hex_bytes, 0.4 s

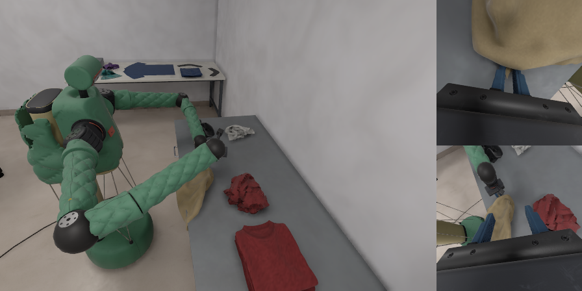R 18 647 839, 2 66 75, 100 0 -3, 61. L -68 1001 1134, 0 100 0, -95 0 -31, 15. Base. Camera 1814, 3 58 81, 100 -5 0

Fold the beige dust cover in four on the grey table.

8008008008008008007247F7804802802804802F07800800800
